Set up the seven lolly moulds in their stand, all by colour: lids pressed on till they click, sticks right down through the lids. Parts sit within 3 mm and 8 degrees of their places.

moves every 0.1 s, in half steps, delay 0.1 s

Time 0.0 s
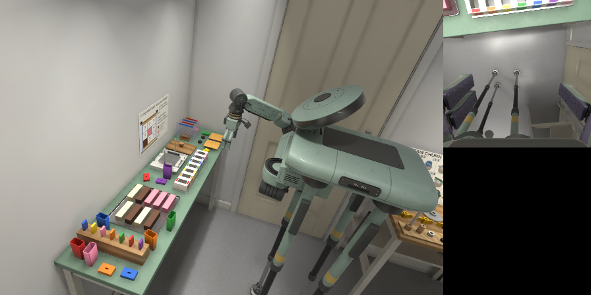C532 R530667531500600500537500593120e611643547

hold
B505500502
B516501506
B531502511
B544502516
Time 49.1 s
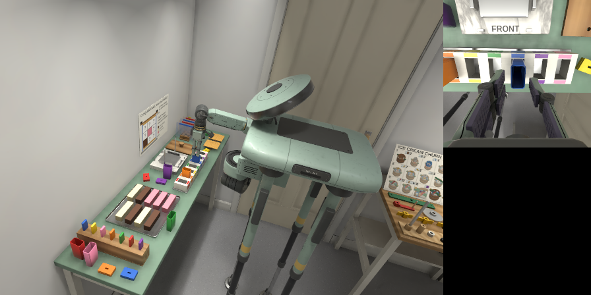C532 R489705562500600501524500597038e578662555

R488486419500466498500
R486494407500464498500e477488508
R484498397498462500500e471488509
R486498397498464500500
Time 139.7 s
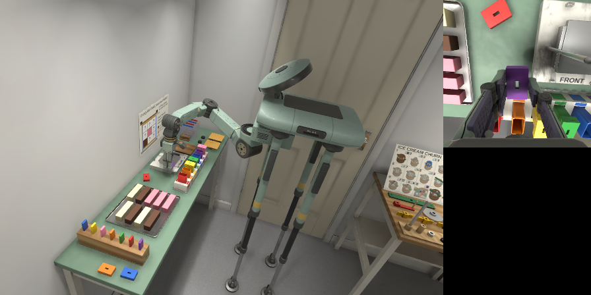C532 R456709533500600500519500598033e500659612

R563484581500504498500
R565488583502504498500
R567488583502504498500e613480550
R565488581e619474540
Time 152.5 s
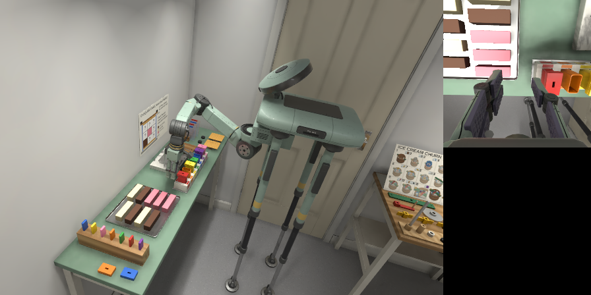C532 R464697495495600502524500597046e483644582

R449494417497498496500
R449496421497498496500
R452496422497498496500
R465500443
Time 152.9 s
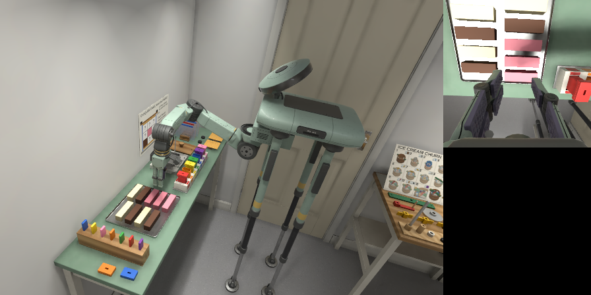C532 R453696477499600501522500598046e476646563

R476504465500498500500
R488502486
hold
hold
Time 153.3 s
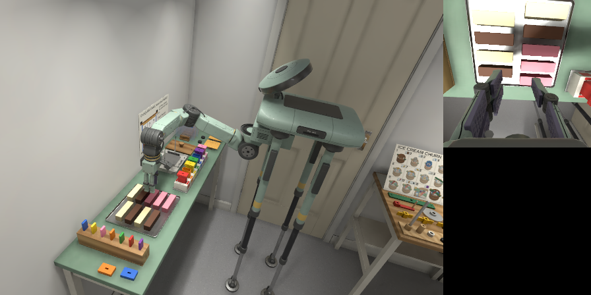C532 R447696468501600501521499598046e474647553

hold
B500501500
B500505500
B500509500
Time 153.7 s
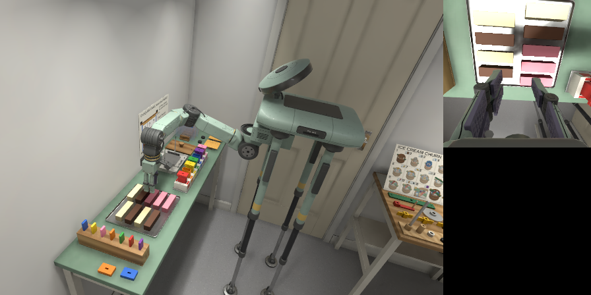C532 R447696468500600500521500598046e474647553

B500514499
B501519499
B501523499
B501527499
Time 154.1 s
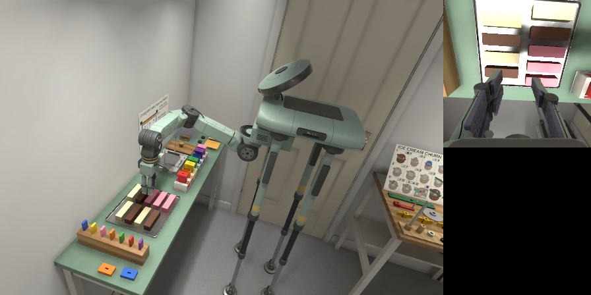C532 R446695463500600500521500598046e473647548

B501530499
B501534498
R500502498 B501537498
B501539498
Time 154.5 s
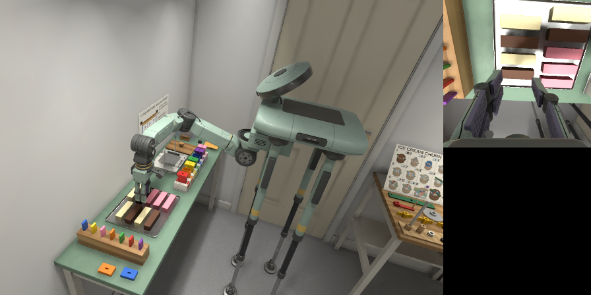C532 R442696451500600500522500598046e469647536

B501541499
B501542499
B501544498
B501544498
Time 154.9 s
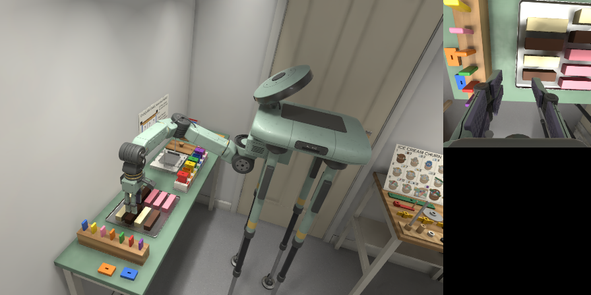C532 R437696435500600500522500598046e464647519

B501543498
B501542498
B502540498
B502539498
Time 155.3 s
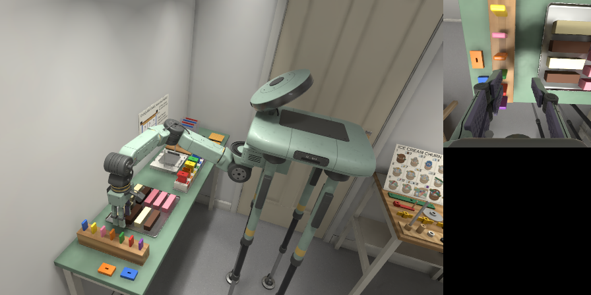C532 R431696418500600500523500597046e459647502

B501536499
B500533499
B500529499
B501525499
